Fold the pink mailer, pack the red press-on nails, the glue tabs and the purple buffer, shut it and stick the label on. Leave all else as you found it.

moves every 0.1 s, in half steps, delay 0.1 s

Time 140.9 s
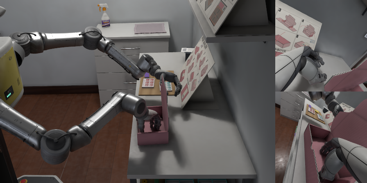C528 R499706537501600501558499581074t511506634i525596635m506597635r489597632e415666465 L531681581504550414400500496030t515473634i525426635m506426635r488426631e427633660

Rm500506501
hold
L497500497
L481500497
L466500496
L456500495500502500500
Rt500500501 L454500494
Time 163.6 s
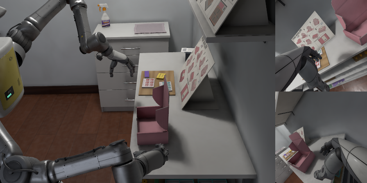C528 R496679471481547586598500521064t512511634i525591635m506591635r489591632e394665434 L468672620498598517400500490090t510502634i525396635m506396635r489396631e403570671

hold
B501503499
B504511495
B507523490
B511535484
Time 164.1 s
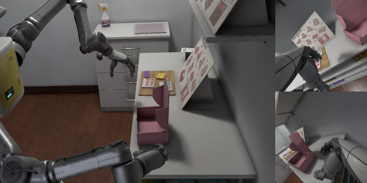C528 R496679471482547587598500520064t512511634i525591635m506591635r489591632e394665437 L470672620499598518400500491090t510502634i525396635m506396635r489396631e407571674

B515545480
B518553476
B520559474
B522562472
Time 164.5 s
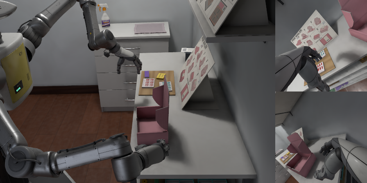C528 R499679479487547587599500515064t512511634i525591635m506591635r489591632e395665448 L480672629500598517400500496090t510502634i525396635m506396635r489396631e418571685

B523564471
B521562472
B519558474
B517550478
